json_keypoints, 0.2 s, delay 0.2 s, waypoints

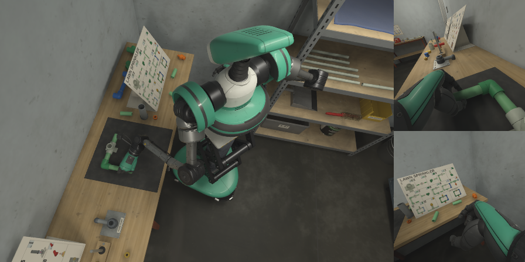R 265 -169 147, 5 77 -64, 100 1 8, 30, tips 15 15 124, 15 78 126, 6 44 74, -10 40 66, -21 39 60. L 138 569 24, 22 43 -88, 69 -71 -17, 11, tips 15 -29 124, 15 -63 125, 7 -45 62, -10 -43 56, -22 -42 51. Base. Camera -350 509 1305, 31 -29 -90, -58 -81 7
{"right": {"points": [258.8, -260.9, 223.9, 239.7, -169.0, 145.0, 289.8, -168.8, 149.2], "thumb": [15.3, 15.5, 124.2], "index": [15.2, 77.8, 125.7], "middle": [6.1, 43.5, 73.9], "ring": [-9.9, 40.2, 66.0], "little": [-21.2, 39.4, 59.6]}, "left": {"points": [111.7, 517.5, 129.8, 148.4, 557.9, 21.8, 127.3, 579.7, 27.1], "thumb": [15.1, -28.5, 123.7], "index": [15.4, -63.1, 125.0], "middle": [6.7, -45.4, 62.4], "ring": [-10.1, -43.3, 55.9], "little": [-22.0, -42.0, 51.1]}, "base": [0.0, 0.0, 0.000]}

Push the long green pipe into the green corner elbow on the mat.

{"right": {"points": [258.8, -261.1, 223.8, 239.9, -169.2, 145.0, 289.5, -169.0, 149.1], "thumb": [15.4, 15.3, 124.2], "index": [15.2, 78.0, 125.7], "middle": [5.8, 44.0, 73.1], "ring": [-9.9, 40.1, 66.0], "little": [-20.9, 39.5, 59.7]}, "left": {"points": [111.9, 517.9, 130.0, 144.9, 562.2, 22.9, 131.2, 576.3, 26.4], "thumb": [16.1, -37.1, 121.8], "index": [16.7, -54.7, 123.0], "middle": [6.6, -44.7, 63.3], "ring": [-10.2, -43.5, 55.7], "little": [-21.3, -41.0, 51.1]}, "base": [0.1, -0.3, 0.000]}
